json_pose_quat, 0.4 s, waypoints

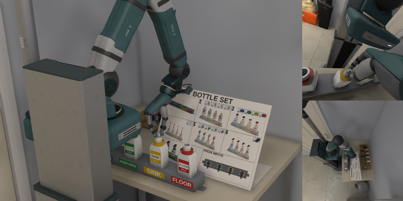R 243 -83 171, -12 -18 -98, -84 54 0, 2, tips 16 35 124, 16 58 126, 6 45 62. Base. Camera -944 -948 889, 74 56 -38, 59 -81 -4
{"arm": {"position": [0.243, -0.083, 0.171], "rotation": [0.096, 0.474, -0.874, 0.052], "gripper": 0.002, "thumb": [0.016, 0.035, 0.124], "index": [0.016, 0.058, 0.126], "middle": [0.006, 0.045, 0.062]}, "base": [0.000, 0.000, 0.000]}

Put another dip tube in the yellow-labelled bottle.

{"arm": {"rotation": [0.096, 0.475, -0.873, 0.053], "gripper": 0.010, "thumb": [0.015, 0.030, 0.124], "index": [0.015, 0.063, 0.126]}}
